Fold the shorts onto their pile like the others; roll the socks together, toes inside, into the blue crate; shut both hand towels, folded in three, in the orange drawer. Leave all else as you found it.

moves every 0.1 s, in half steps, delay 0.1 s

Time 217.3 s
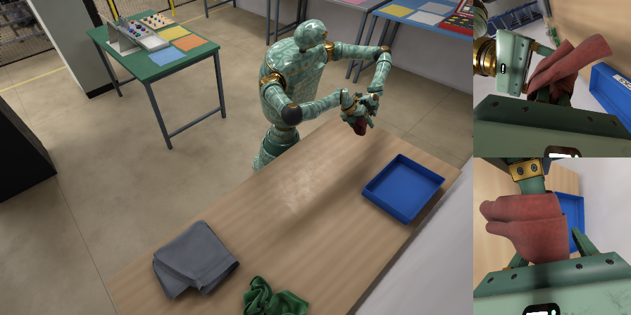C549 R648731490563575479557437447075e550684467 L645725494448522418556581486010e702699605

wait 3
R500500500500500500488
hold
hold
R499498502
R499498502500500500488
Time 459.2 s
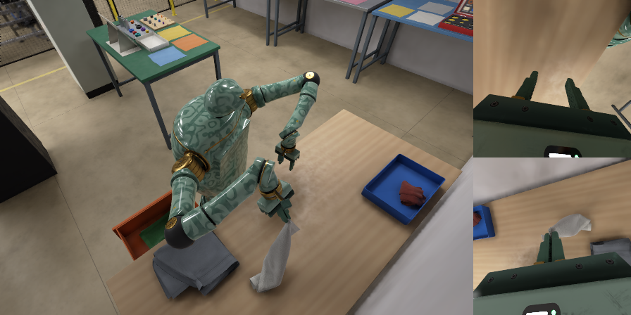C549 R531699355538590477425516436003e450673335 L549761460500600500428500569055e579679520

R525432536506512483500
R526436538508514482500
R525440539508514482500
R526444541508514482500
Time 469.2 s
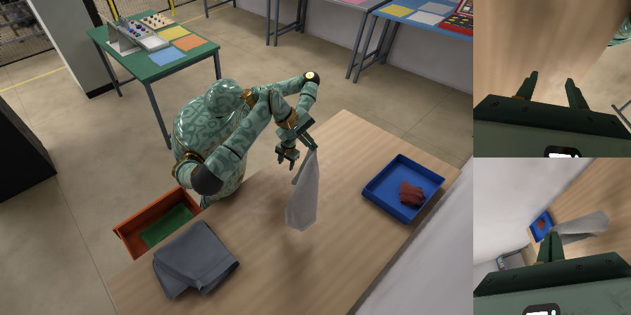C549 R555660396564575483424558470003e472646359 L549761460500600500428500569055e579679520

hold
hold
hold
hold
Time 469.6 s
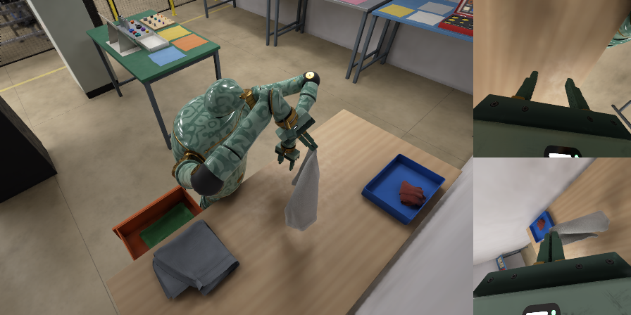C549 R555660396564575483424558470003e472646359 L549761460500600500428500569055e579679520

hold
hold
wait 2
L503496501498498501500
L505494501495498503500
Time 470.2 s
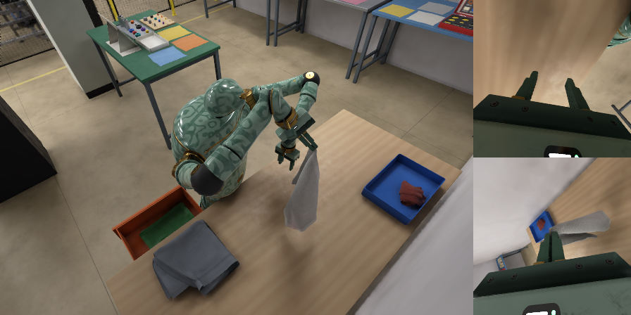C549 R555660396564575483424558470003e472646359 L549761460500600500427500569055e579679520

R498498501500498500500 L510492501493496504500
R498498501498496501500 L512490500489494504500
R500498500496496500500 L513486499487492505500
R500498500494494501500 L516484500486492508500
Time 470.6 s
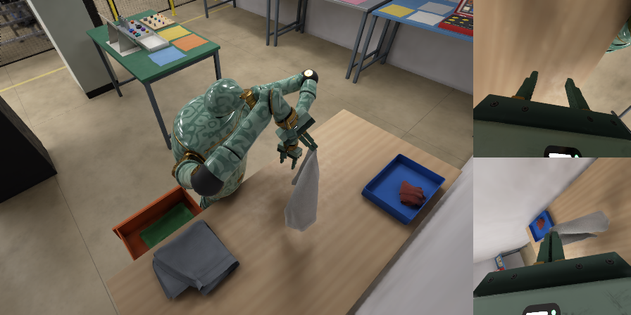C549 R555660396564575484425558468003e472646359 L552759460497600493425502566055e579681526

R498498501489488502500 L519484501486492508500
R498498501488484503500 L518484499486492508500
R498500501484482505500 L518484499485490506500
R498500501480478505500 L517484497483490507500
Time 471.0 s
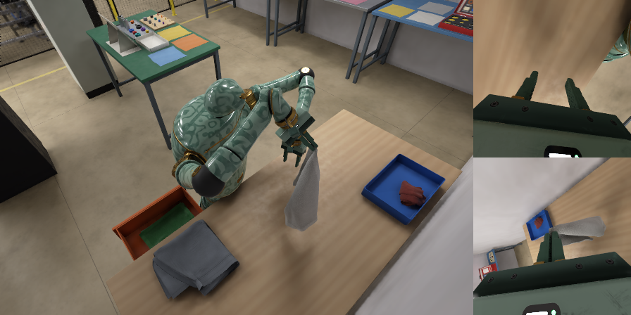C549 R555660396564575484427553457003e472647358 L556756460492598482421504561055e577683536

R498498501475472505500 L517484497484492509500
R498498501472466507500 L517484497486492508500
R500500500468462509500 L519484496485492506500
R500500500462458510500 L516482496485492506500
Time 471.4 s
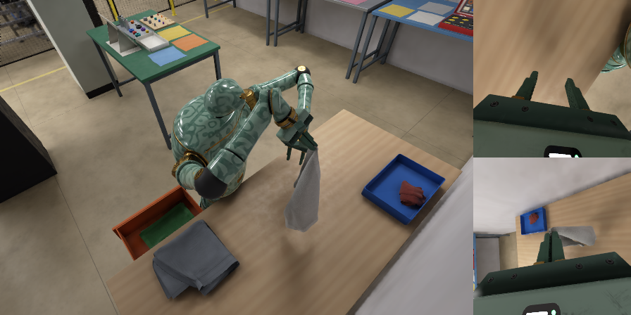C549 R555660396565574484438540433003e474648358 L560753459488595471417506555055e574686545

R499498503459452512500 L516482495486490508500
R498498501456448512500 L515484494484490509500
R498498501451444512500e523522496 L514484492483492507500
R498498501448440514500 L516482491485492506500
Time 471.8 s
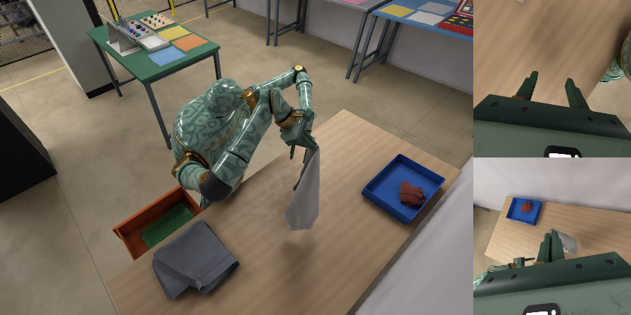C549 R555660396565575484465510407003e477651357 L563749458484590459413507548055e572689551

R500500500444438516500 L516482491486492508500
R500500500442434515500 L513482490484492509500
R498498501442430515500 L513484490485492506500
R498498501440428516500 L512484489485492506500
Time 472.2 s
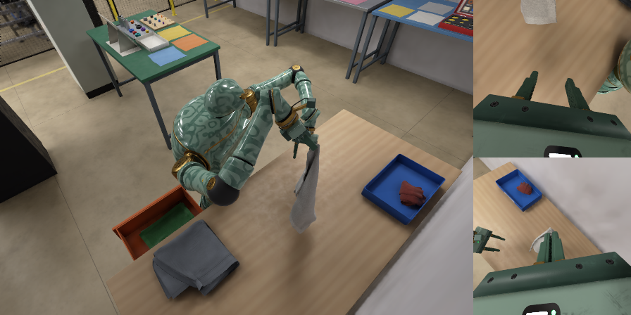C549 R555660396565575484513468406003e482656357 L566745456482584448410507542055e569691555

R498500501438428517500e526526501 L509482488484492509500
R499500503436428516500 L508482486484494509500
R499498503437428515500 L508482486483496507500
R500498500437430515500 L510480485483496507500
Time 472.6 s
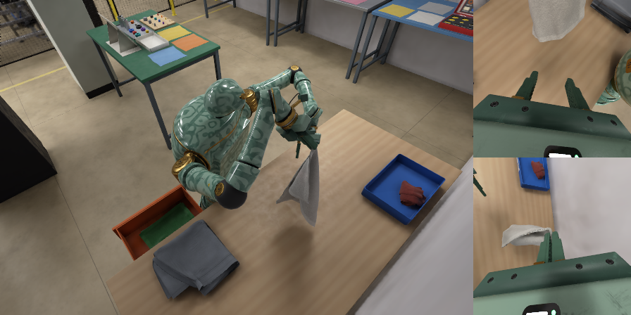C549 R555660396564575484560437450003e487661357 L569742453480576438407506537055e568693558

R500500500440430516500e511510503 L508480486483498507500
R498500501442432515500e503502501 L510482485483498507500
R498498501443436514500e500500500 L510482485483498507500
R497498499445438513500e497498499 L510482485483498507500
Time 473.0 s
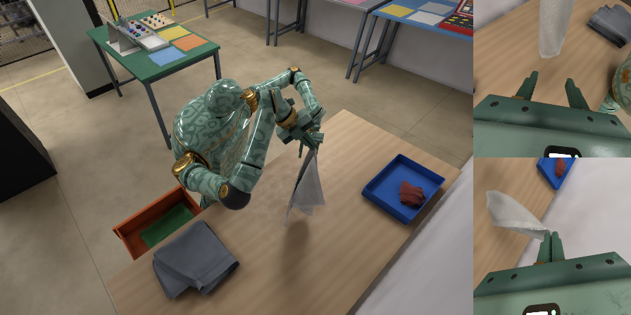C549 R555660396565575484576437515003e490663357 L571738450478567429406505534055e567694559

R498498501450442513500e497498499 L510482485483498507500
R498498501454446513500e500500500 L510480485483498507500
R498498501458450511500e503502501 L510480485483498507500
R500500500460454511500e500500500 L512480484483498507500
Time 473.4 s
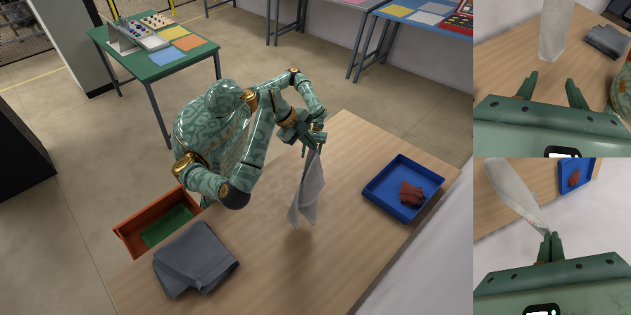C549 R555660396565575484564459565003e490663357 L574734446475556421406504532055e567696559

R500500500464460509500 L511482482483498507500
R498498501470464508500e500500500 L512480484482498505500
R498498501473470506500 L512480484483498507500
R497498499478474506500e494496497 L512480484483498507500
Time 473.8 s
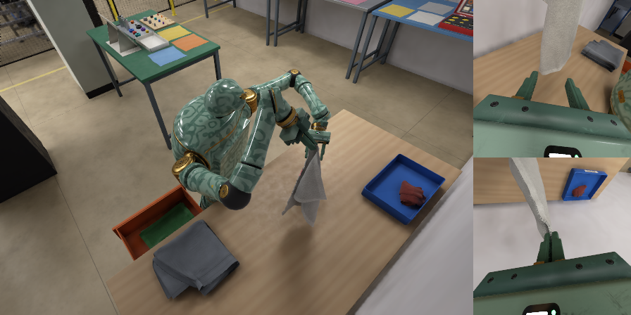C549 R555660396564575484543482588003e490663357 L576729443474545415405503531055e568699559

R498500501482478505500 L512480484483498507500
R498498501486482504500 L512480484483498507500
R500498500489488502500 L512482484483498507500
R500498500492492502500 L513482483483496507500
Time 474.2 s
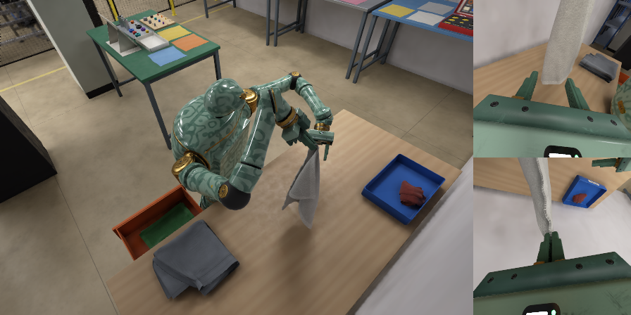C549 R555660396565575484530495595003e490663357 L579725439473533410404501529055e569702557

R498500501494494501500 L510482485485498506500
R498498501496496500500 L509484488487498505500e501524495
R497498499 L507488492489498504500e500526496
L506492494492498502500e500520496
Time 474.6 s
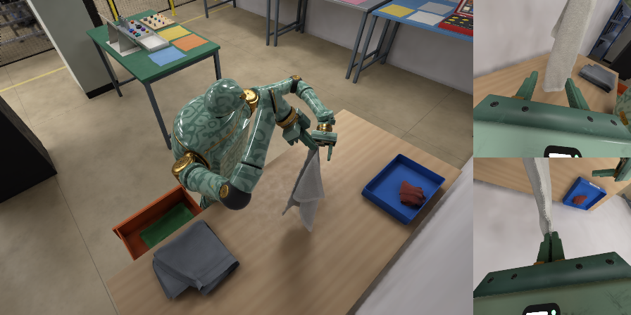C549 R555660396565575483526499596003e490663357 L582722436473522406404500527055e570706555

hold
R498500501500498500500 L500498500498500501500
hold
hold
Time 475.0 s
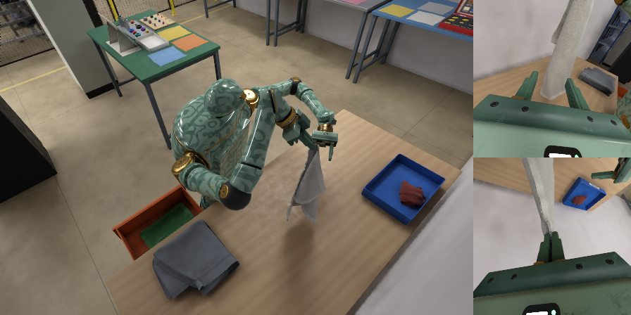C549 R555660396565575484526499597003e490664357 L582721436473519405404500527055e569708555

hold
hold
hold
hold
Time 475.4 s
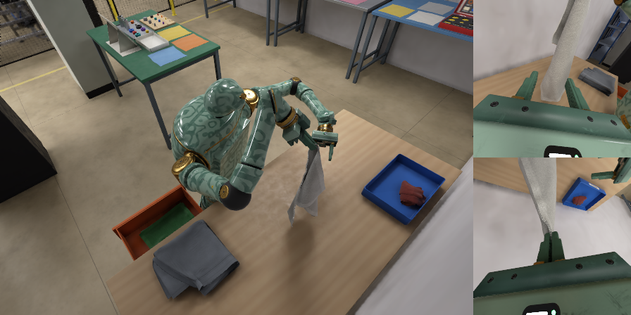C549 R555660396565575484526499597003e490664357 L582721436473519405404500527055e569708555

hold
hold
hold
hold
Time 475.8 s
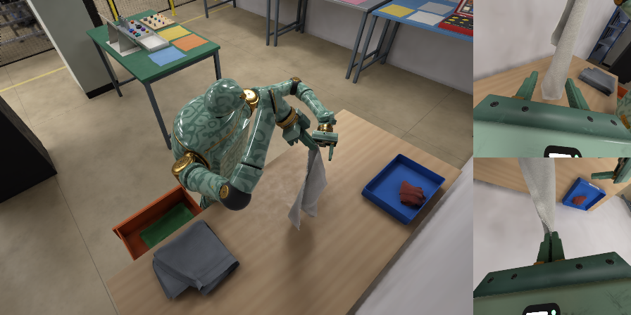C549 R555660396565575484526499597003e490664357 L582721436473519405404500527055e569708555

hold
hold
hold
hold
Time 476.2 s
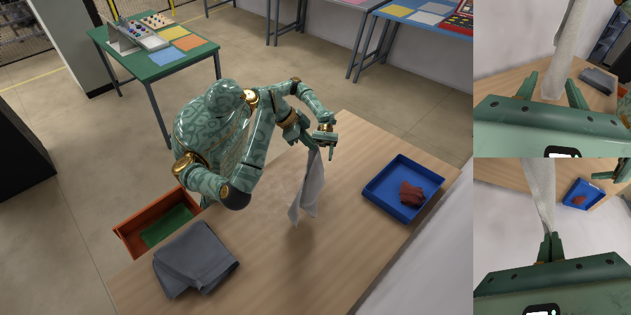C549 R555660396565575484526499597003e490664357 L582721436473519405404500527055e569708555

hold
hold
hold
hold
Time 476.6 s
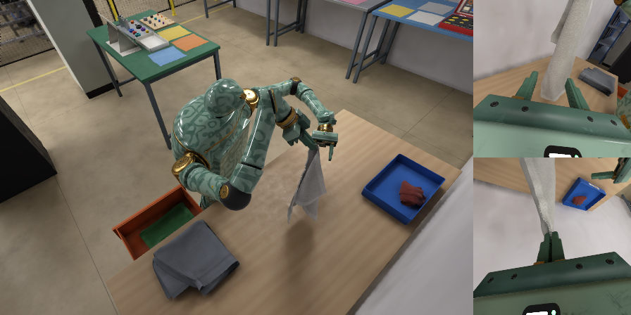C549 R555660396565575484526499597003e490664357 L582721436473519405404500527055e569708555

hold
hold
hold
hold
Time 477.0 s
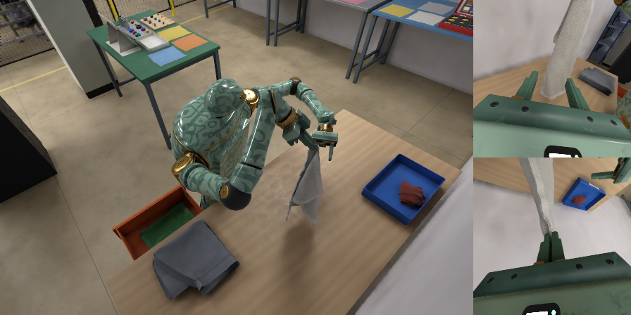C549 R555660396565575484526499597003e490664357 L582721436473519405404500527055e569708555

hold
hold
hold
hold
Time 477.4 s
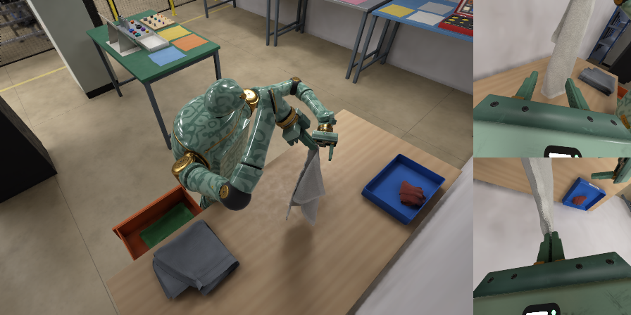C549 R555660396565575484526499597003e490664357 L582721436473519405404500527055e569708555

hold
hold
hold
hold
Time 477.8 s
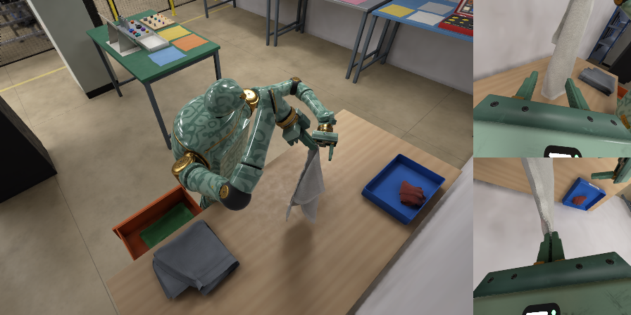C549 R555660396565575484526499597003e490664357 L582721436473519405404500527055e569708555

hold
hold
hold
hold
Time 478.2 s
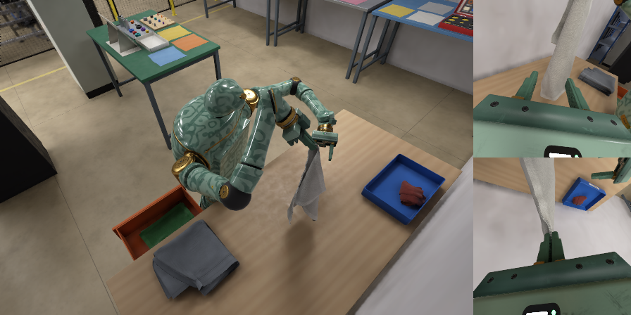C549 R555660396565575484526499597003e490664357 L582721436473519405404500527055e569708555

hold
hold
hold
hold
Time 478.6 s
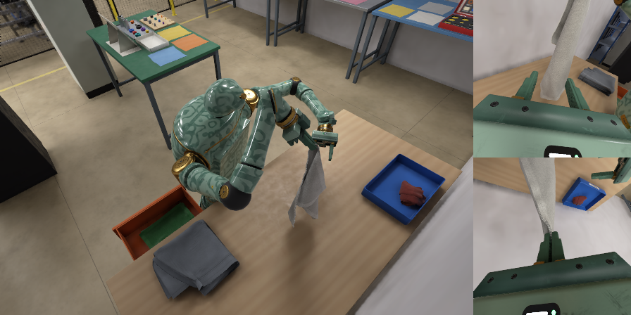C549 R555660396565575484526499597003e490664357 L582721436473519405404500527055e569708555

hold
hold
hold
hold
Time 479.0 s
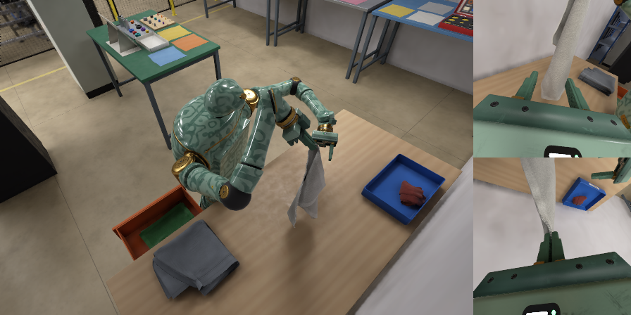C549 R555660396565575484526499597003e490664357 L582721436473519405404500527055e569708555

hold
hold
hold
hold
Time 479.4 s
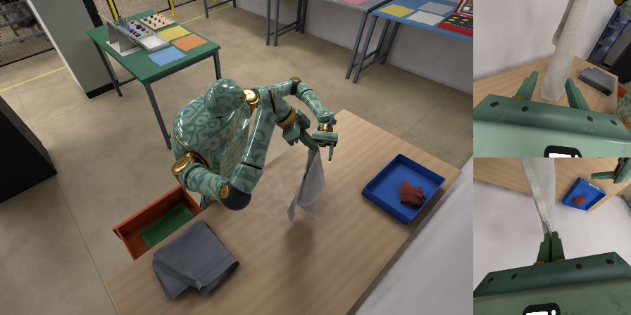C549 R555660396565575484526499597003e490664357 L582721436473519405404500527055e569708555

hold
hold
hold
hold
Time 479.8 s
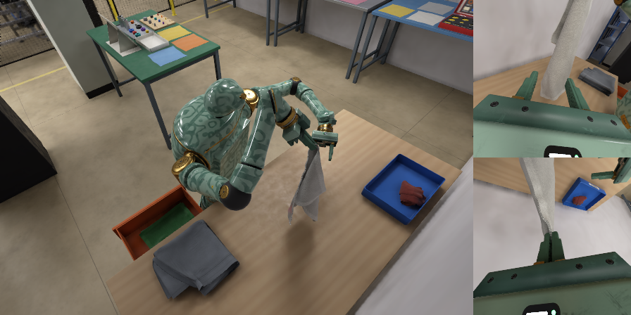C549 R555660396565575484526499597003e490664357 L582721436473519405404500527055e569708555

hold
hold
hold
hold
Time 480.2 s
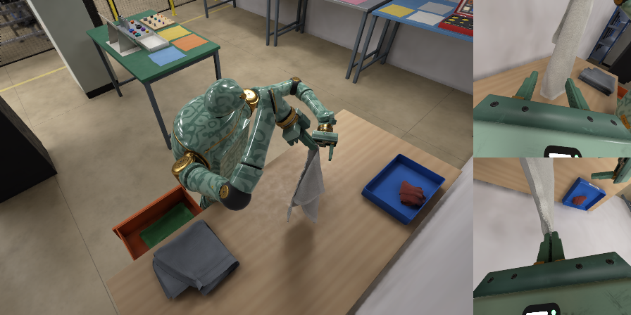C549 R555660396565575484526499597003e490664357 L582721436473519405404500527055e569708555

hold
hold
hold
hold
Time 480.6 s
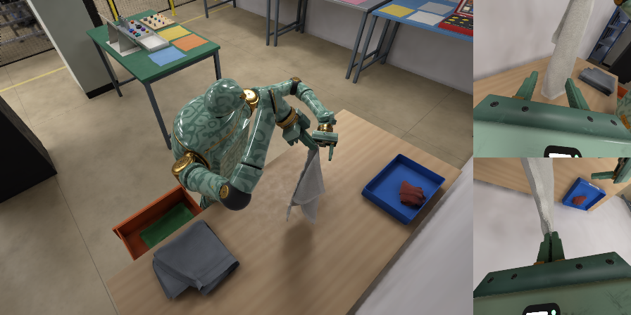C549 R555660396565575484526499597003e490664357 L582721436473519405404500527055e569708555

hold
hold
hold
R500498500498498501500
R500498500496496500500e496494500
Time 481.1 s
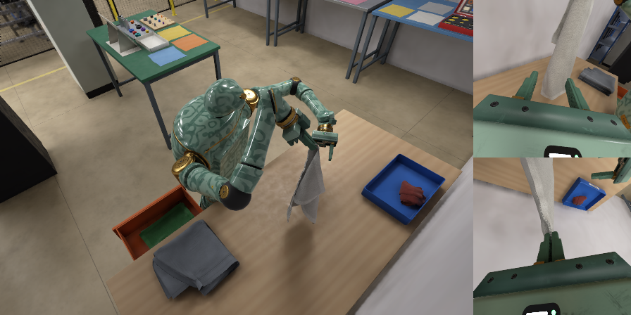C549 R555660396565575484526499597003e490664357 L582721436473519405404500527055e569708555

R498498501492492502500e496494500
R497498499489488502500
R498498501486484504500
R498500501482480505500e500500500
